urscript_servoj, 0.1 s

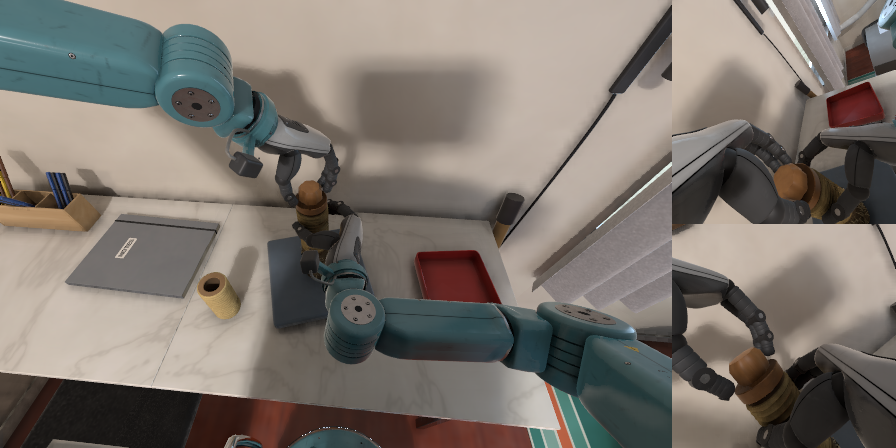R joints 53 14 -87 113 149 85 -19, 484 76 204, 62 74 -26, 77 -64 0, 47, tips 15 15 124, 21 76 125, 5 78 125. L joints 129 37 -121 115 89 -37 32, 482 77 270, 0 1 -100, -66 75 0, 46, tips 15 -16 124, 22 -77 125, 4 -77 125. Torso joints 281. Base. Head 5 50. Camera 155 7 582, 64 5 -77, 8 -100 0
servoj([0.9299, 0.2360, -1.5245, 1.9759, 2.5981, 1.4862, -0.3363]) # right
rq_move(130) # right
set_thumb([0.015, 0.015, 0.124]) # right
set_index([0.021, 0.076, 0.125]) # right
set_middle([0.005, 0.078, 0.125]) # right
servoj([2.2581, 0.6382, -2.1080, 2.0032, 1.5513, -0.6491, 0.5529]) # left
rq_move(133) # left
set_thumb([0.015, -0.016, 0.124]) # left
set_index([0.022, -0.077, 0.125]) # left
set_middle([0.004, -0.077, 0.125]) # left
set_torso([0.281])
set_base([0.000, 0.000, 0.0000])
set_head([0.0832, 0.8727])

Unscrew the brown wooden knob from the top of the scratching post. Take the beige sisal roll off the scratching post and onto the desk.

servoj([0.9302, 0.2385, -1.5252, 1.9807, 2.5979, 1.4885, -0.3365]) # right
rq_move(170) # right
set_thumb([0.019, 0.055, 0.111]) # right
set_index([0.020, 0.051, 0.119]) # right
set_middle([0.004, 0.060, 0.119]) # right
servoj([2.0391, 0.6992, -1.8616, 1.8753, 1.8165, -0.7838, -0.0671]) # left
rq_move(134) # left
set_index([0.022, -0.078, 0.125]) # left
set_middle([0.004, -0.076, 0.125]) # left
